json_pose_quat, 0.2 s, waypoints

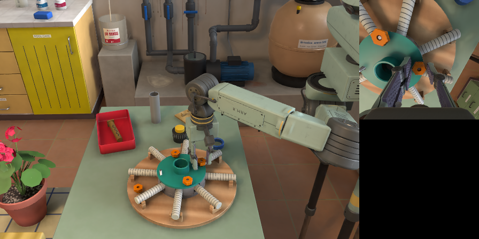R 611 136 87, 0 0 -100, -96 -27 0, 33. Base. Camera 626 929 775, 5 -83 -56, -100 -4 -2
{"arm": {"position": [0.611, 0.136, 0.087], "rotation": [0.001, -0.797, 0.604, 0.000], "gripper": 0.033}, "base": [0.000, 0.000, 0.000]}

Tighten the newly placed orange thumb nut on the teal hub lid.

{"arm": {"position": [0.611, 0.136, 0.088], "rotation": [0.001, -0.899, 0.438, 0.000], "gripper": 0.019}}
